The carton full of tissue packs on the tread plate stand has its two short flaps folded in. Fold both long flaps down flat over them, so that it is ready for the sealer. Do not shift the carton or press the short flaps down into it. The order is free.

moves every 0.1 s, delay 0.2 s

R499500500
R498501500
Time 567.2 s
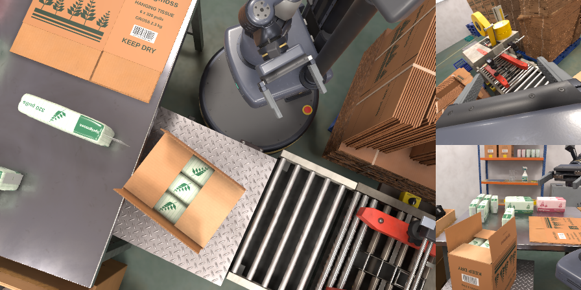C582 R547738306548528417413503450110e564712425

R498501500501501500500
hold
R499500500500500500500
R499500500
hold
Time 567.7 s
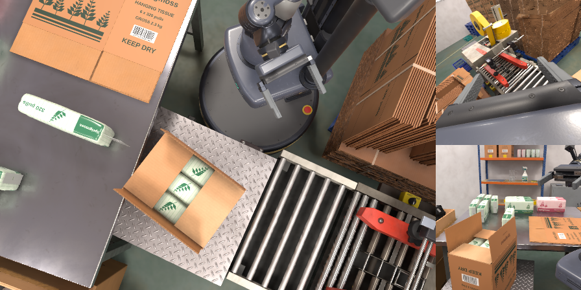C582 R546739306548529417413503451110e564712425

hold
R495505498503502500500
R488513494507505499500
R481522490511508498500
R476528488513509498500
R473530489514511499500
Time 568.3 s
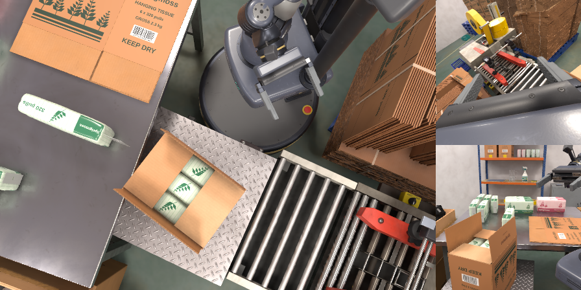C582 R543743305544534417411507455110e562709422

R472531490515512499500
R472532492515512499500
R471532493514512500500
R470532494514512501500
R469532495514513502500
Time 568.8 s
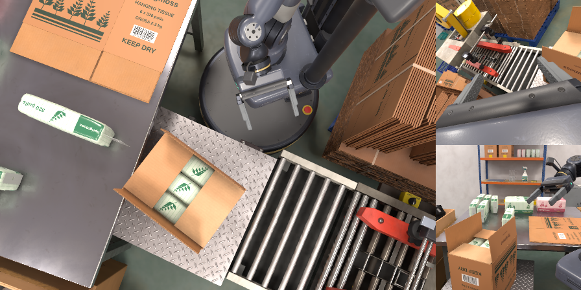C582 R529760299529555422404518478110e555701412

R467533496513514502500
R466533498512514503500
R464534499512514504500
R462534499512514505500
R461534500511515505500
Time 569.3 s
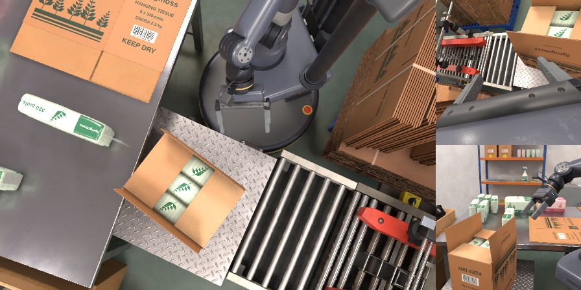C582 R512777297508573433402517506110e546695398

R459534500510515506500
R462532500508513506500
R467528500506511506500
R477519500504507505500
hold
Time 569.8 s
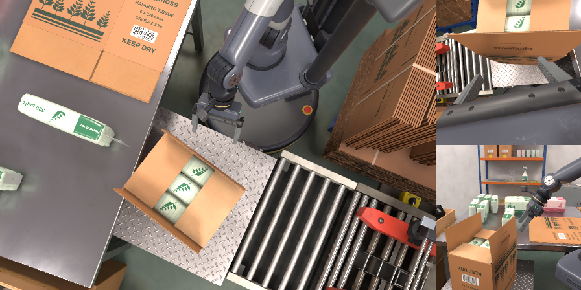C582 R493794296487584447405505531110e536692383

R498500501500501501500
hold
R500500501
hold
hold
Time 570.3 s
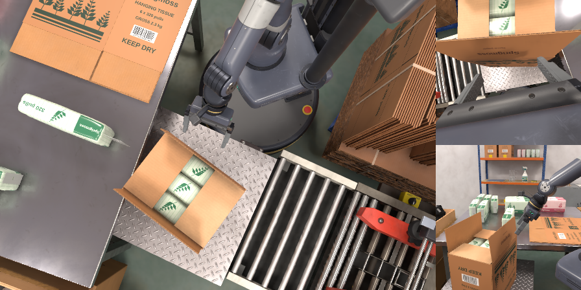C582 R487799296480585451407500537110e533691377

hold
R499500502
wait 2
R499500499
R493503491
R485506482
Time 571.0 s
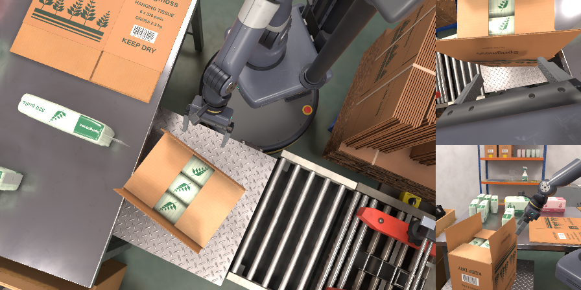C582 R487799297480585451407500537110e533691377

R480508476
R479508474
R480513474
R482518476499500500500
R486523481
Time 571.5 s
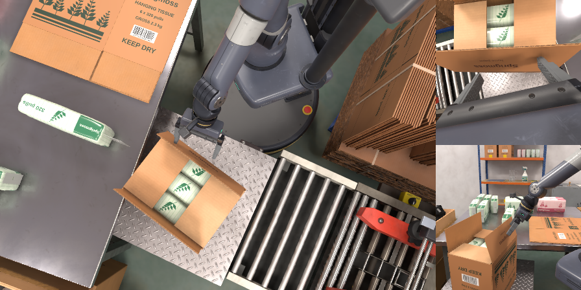C582 R479802287480585451407500537110e524693365

R489525487499500501500
R494524493
R497518498
R500513501
R500509502
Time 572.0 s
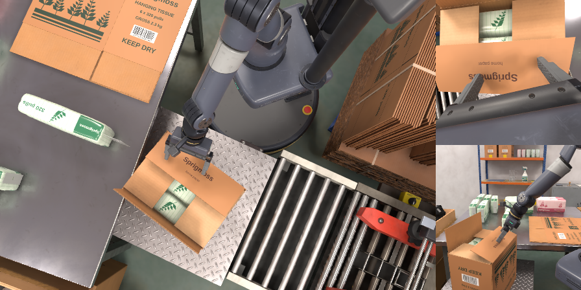C582 R472815277480584450407500537110e512699348

R501506501
R501505501
hold
hold
hold
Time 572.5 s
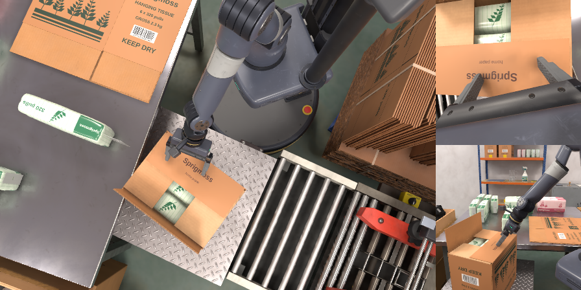C582 R472819277480584450407500537109e511699346

R499487498
R496470495500500500500
R491455490
R486450486499500501500
R481451480
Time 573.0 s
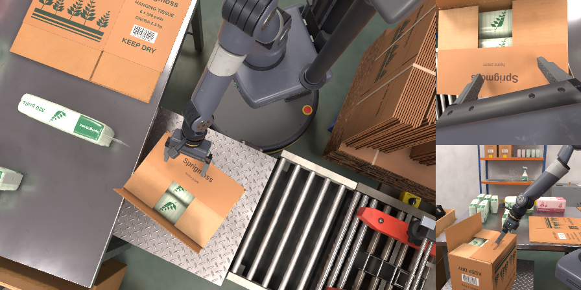C582 R471811276480584449407500537110e515697352

R478455475499500500500
R474461470498500500500
R471467466
R469476462
R467485459499500501500
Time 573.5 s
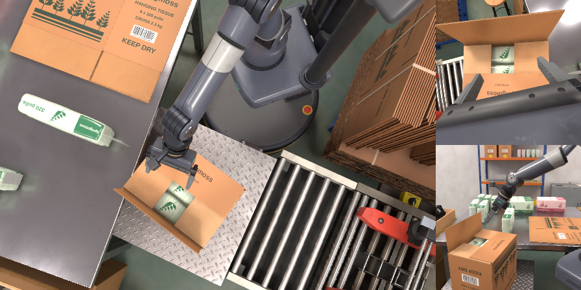C582 R459787262479583448407500537110e514697351

R467498458498500501500
R469510458
R473522460498500501500
R478531464498500501500
R485534473498500501500
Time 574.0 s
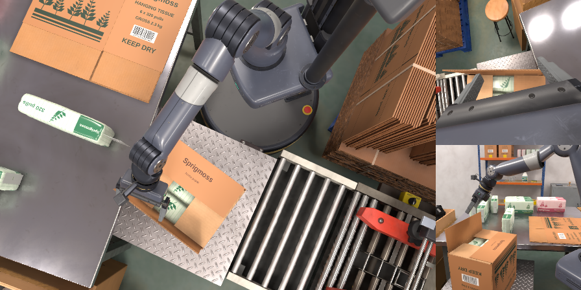C582 R443784242479582447407500537110e503706337

R490531481
R496518491
R500506498
hold
hold
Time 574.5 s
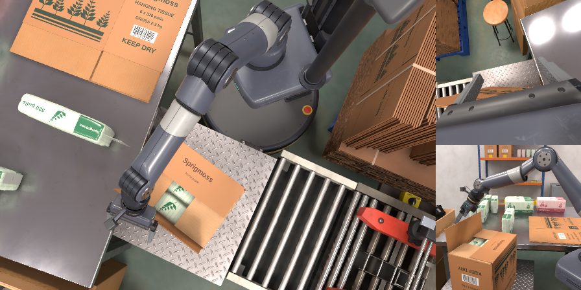C582 R435799228478581446407500537110e494719324

R500499501
hold
R504498507
R511497516
R518496524
R521498528
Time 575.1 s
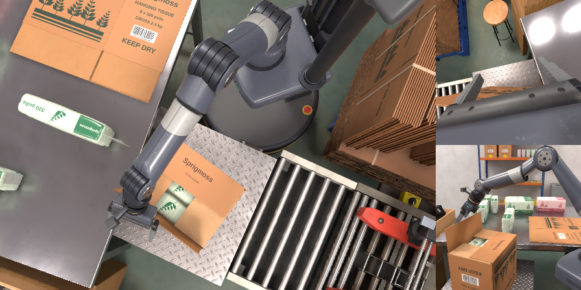C582 R437799230478581445407500537110e494719325

R521501530
R521506530501500499500
R520512528
R519520525
R514525520501500500500
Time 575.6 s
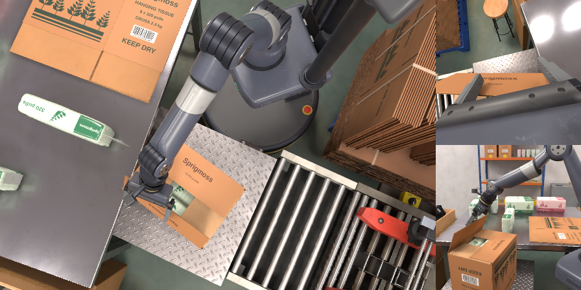C582 R449802246479581446407500537110e502707335

R508528512
R504526506
R501521502
R499514500
R498510499
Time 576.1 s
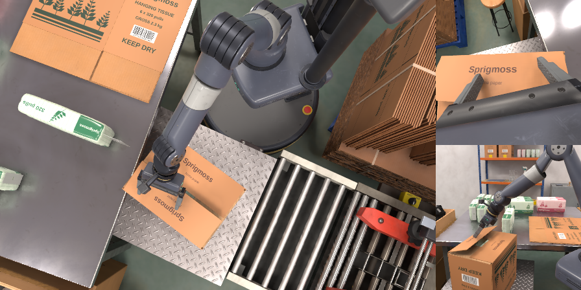C582 R453815251479582446407500537110e501709333

R498506499
R499505500
R500504500
hold
hold
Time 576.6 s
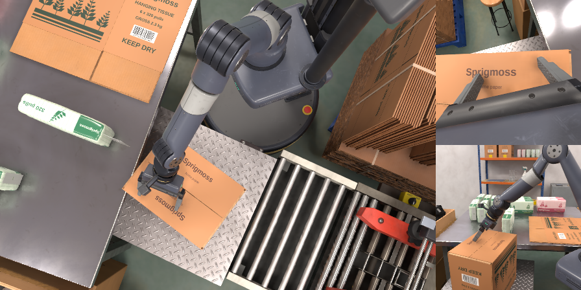C582 R452819250479582446407500537110e499711331

R501487503
R502471506
R505458512501500500500
R508454519
R509454525501500499500
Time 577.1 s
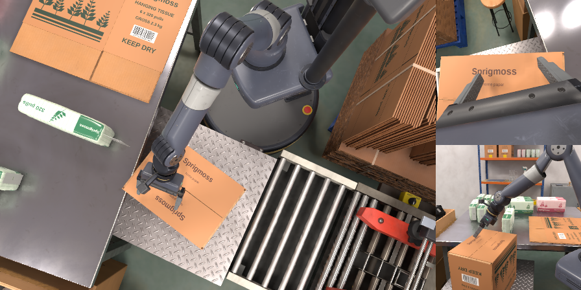C582 R453811252479582447407500537110e501708334

R510458528
R510465528
R509473523501500500500
R505485513
R502495505
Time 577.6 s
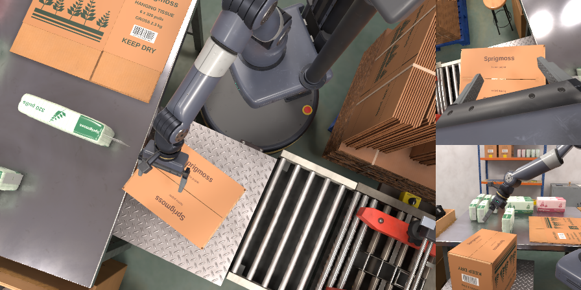C582 R458788266479583448407500537110e514696354

R500500501
hold
hold
hold
hold
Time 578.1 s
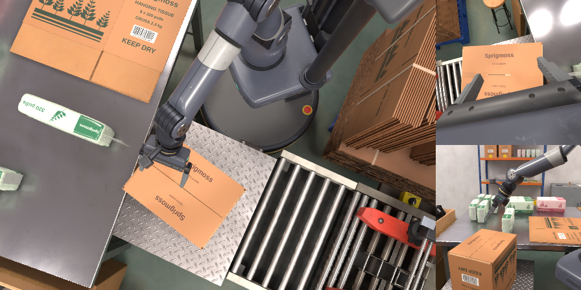C582 R459787267479583449407500537110e515696355

hold
hold
hold
hold
hold
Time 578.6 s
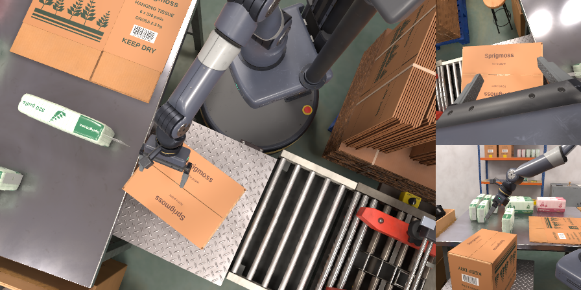C582 R459787267479583449407500537110e515696355

done
